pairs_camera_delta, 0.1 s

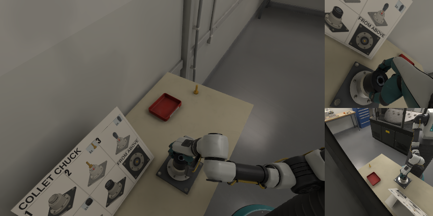R 73 201 767, 4 65 76, -76 -47 44, 52, tips 16 13 124, 24 80 125, 6 80 125, -10 40 61, -21 39 55. Base. Camera 815, -3 -65 -76

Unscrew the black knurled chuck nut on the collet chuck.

position x=+0 y=+0 z=+0 rotation rx=-1.1 ry=-19.6 rz=-22.4 grip=-15 thumb thumb_x=+0 thumb_y=+16 thumb_z=-2 index index_x=-1 index_y=-11 index_z=-1 middle middle_x=+0 middle_y=-9 middle_z=-2 ring ring_x=+0 ring_y=+1 ring_z=-3 little little_x=+0 little_y=+0 little_z=-1 | base forward=+0 left=+0 turn_left=+0.0
